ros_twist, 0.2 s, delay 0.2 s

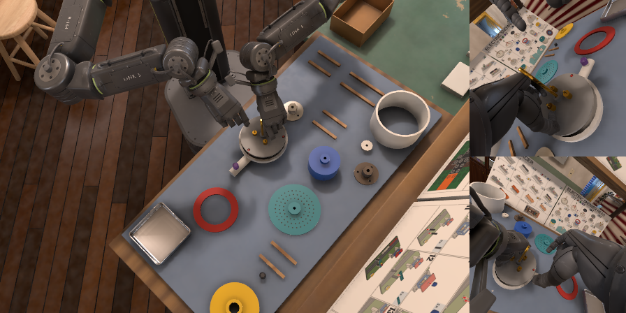R 543 -79 1040, 3 19 -98, 97 21 7, 34, tips 13 6 105, 13 70 105, 5 37 62, -9 34 55, -18 33 50. L 562 -10 924, 11 -3 -99, -98 19 -11, 21, tips 13 -16 92, 14 -62 92, 6 -36 60, -8 -34 53, -18 -33 48. Base. Camera 983 -206 1904, -37 8 -92, 45 89 -11

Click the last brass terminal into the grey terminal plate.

right_twist: {linear: {x: -0.001, y: 0.009, z: 0.001}, angular: {x: 0.02, y: 0.01, z: 0.02}}
right_gripper: {position: 0.031}
right_thumb: {thumb_x: 0.000, thumb_y: -0.005, thumb_z: 0.000}
right_index: {index_x: 0.000, index_y: 0.000, index_z: 0.000}
right_middle: {middle_x: 0.000, middle_y: 0.000, middle_z: 0.000}
right_ring: {ring_x: 0.000, ring_y: 0.000, ring_z: 0.000}
right_little: {little_x: 0.000, little_y: 0.000, little_z: 0.000}
left_twist: {linear: {x: 0.000, y: 0.012, z: 0.062}, angular: {x: 0.00, y: 0.00, z: 0.00}}
left_gripper: {position: 0.030}
left_thumb: {thumb_x: 0.000, thumb_y: 0.000, thumb_z: 0.000}
left_index: {index_x: 0.000, index_y: 0.000, index_z: 0.000}
left_middle: {middle_x: 0.000, middle_y: 0.000, middle_z: 0.000}
left_ring: {ring_x: 0.000, ring_y: -0.001, ring_z: 0.006}
left_little: {little_x: 0.000, little_y: 0.000, little_z: 0.000}
cmd_vel: {linear: {x: 0.000, y: 0.000}, angular: {z: 0.00}}
